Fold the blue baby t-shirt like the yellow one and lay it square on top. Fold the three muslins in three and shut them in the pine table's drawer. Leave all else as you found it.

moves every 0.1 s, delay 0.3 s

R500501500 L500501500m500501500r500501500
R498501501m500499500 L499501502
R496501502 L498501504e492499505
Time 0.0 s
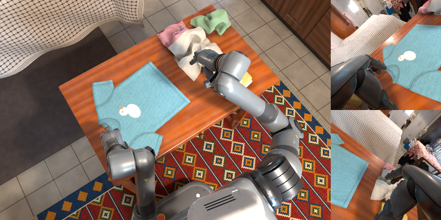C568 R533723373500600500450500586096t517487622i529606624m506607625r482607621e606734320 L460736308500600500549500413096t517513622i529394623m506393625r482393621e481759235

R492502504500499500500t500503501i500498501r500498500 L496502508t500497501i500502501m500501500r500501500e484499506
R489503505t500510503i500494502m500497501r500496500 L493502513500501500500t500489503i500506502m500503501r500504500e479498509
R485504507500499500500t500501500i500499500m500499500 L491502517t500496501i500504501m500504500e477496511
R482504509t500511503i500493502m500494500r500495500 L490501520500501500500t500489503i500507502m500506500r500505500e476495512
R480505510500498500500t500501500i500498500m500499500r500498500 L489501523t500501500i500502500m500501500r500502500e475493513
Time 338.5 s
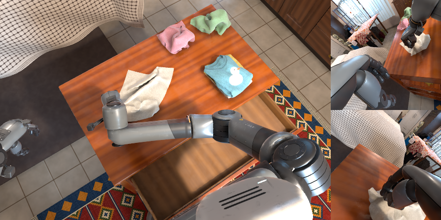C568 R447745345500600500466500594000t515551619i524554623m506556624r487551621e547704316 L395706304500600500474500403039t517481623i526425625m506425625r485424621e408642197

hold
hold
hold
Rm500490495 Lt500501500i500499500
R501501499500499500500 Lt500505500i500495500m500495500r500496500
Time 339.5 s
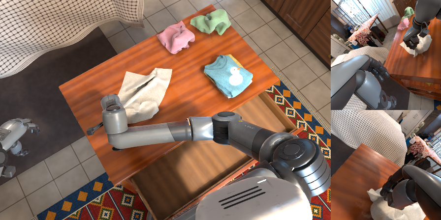C568 R447746342500600500465500594000t514551619i524554623m506556624r487551621e547705315 L395706304500600500475500403046t517484623i526422625m506422625r485422621e408642197

R512502487500497500500 L504503504500496500500
R512503487500497500500e514504502 L505502504501496500500
R513503488500497500500 L505503504501496500500
R513502489500496500500 L505504505500495501500
R513502489500496499500 L505504505500495500500
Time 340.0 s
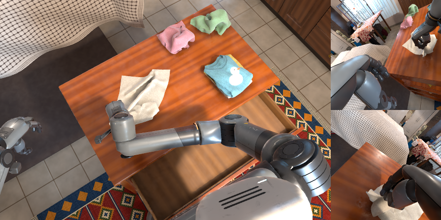C568 R453746335499600500460500592000t514551619i524553623m506556625r487551621e553708313 L397707306500600500481500402048t517486623i526421625m506421625r485421621e408643197

R514503490500496499500 L505504505500495500500
R513503491500496500500 L506504506500495500500
R513503492500496500500 L507504507500495500500
R514502493500496500500 L507505507500494500500
R516502494500496500500 L508505507500493500500t500501500i500499500m500499500r500499500
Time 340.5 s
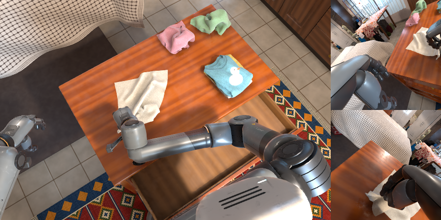C568 R460747329500600500453500588000t514552619i524553623m506556625r487551621e562710314 L399708308500600500490500400048t517486623i526421625m506421625r485421621e408644197

R517502495500496500500 L509506508500493500500
R518503496500496500500 L509506509500493500500t500502500i500498500m500498500r500498500
R518503497500495500500 L510506510501493500500
R519502498500495499500e521496505 L511507510501493500500t500502500i500498500r500498500
R519502499500496499500e521495505 L511508509500492500500
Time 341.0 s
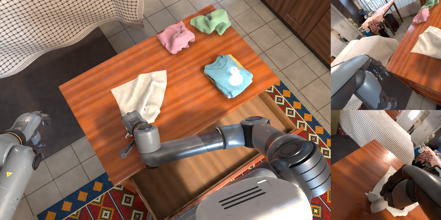C568 R469748326499600501446499584000t514552619i524553623m506557625r487551621e571712313 L404711312500600499503499400050t517487623i527420625m506420625r484420621e407648200

R519503499499496500500 L511508509500492500500m500499500
R518502500499495500500 L511507510500492500500i500499500r500499500
R518501501500495500500 L512508510500492500500t500501500i500499500m500498500
R517502501500496500500 L512508510500493500500
R516502502500496500500 L512508509500493500500t500501500i500499500r500499500
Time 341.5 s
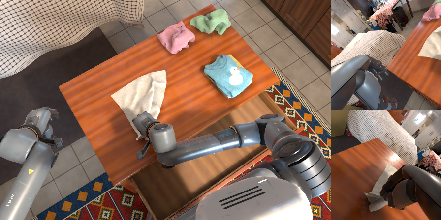C568 R479749325499600500439499579000t514552619i524553623m506557625r487551621e583710314 L409714318500600500517500402054t516488623i527418625m506418625r484418621e406655203

R516501503500496499500 L511507509500493500500
R515501502500496499500 L512508509500493500500t500501500i500499500r500499500
R515501502500496500500 L512508509500493501500
R516501503500496500500 L512508509500493500500i500499500m500499500r500499500
R516501503500496500500e518488504 L512509509500493500500
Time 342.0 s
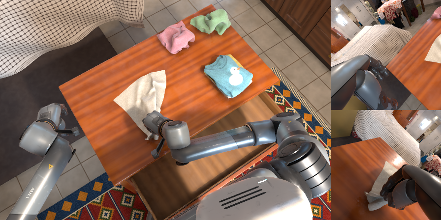C568 R488749326500600500433500574000t514552619i524552623m506557625r487551621e595707315 L416717323500600500531500405056t516489623i527417625m506417625r484417621e406664210

R515502503500497500500e517487504 L512509509500493500500
R515501504500497500500 L513509509500493500500
R515501504500496500500 L513509509500493500500t501501500i500499500m500499500r500499500
R515501504499496500500 L513510510500493500500
R515501505499496500500 L514510510500492500500t500501500
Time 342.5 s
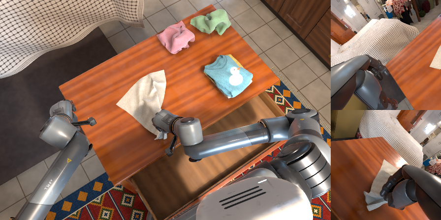C568 R496749327500600501428499569000t514552619i524552623m506557625r487551621e605701316 L422721328500600500544500410057t516490623i527416625m506416625r484416621e408673217

R514501506500497500500 L514509509500493500500e505509516
R513502506500497500500 L513509508500494500500e504507514
R511501505500497500500 L510508507500494501500
R508501504500498500500 L509507506500495501500t500501500
R506501503500498500500 L507505505501497500500
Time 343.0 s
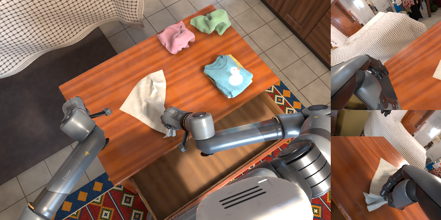C568 R505749330499600500423499564000t514552619i524552623m506557625r487551621e614694316 L430726333500600500556500417059t517491623i527415625m506415625r484415621e411680226

R504501502 L504504503
R502501501 L502503501500499500500
hold
hold
hold
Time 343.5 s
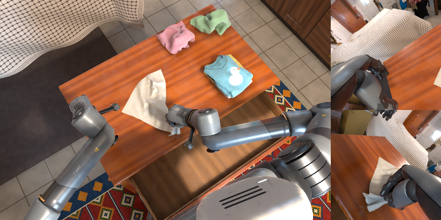C568 R508749332499600500421499561000t514552619i524552623m506557625r487551621e618690316 L433729336500600500561500421060t517491623i527415625m506415625r484415621e414684231

L503502501500499500500
L507504503500497500500t500499500
L511506506500495500500
L515509508500494500500i500501500m500501500r500501500
L519512510500492500500
L522515511500491500500t500499500
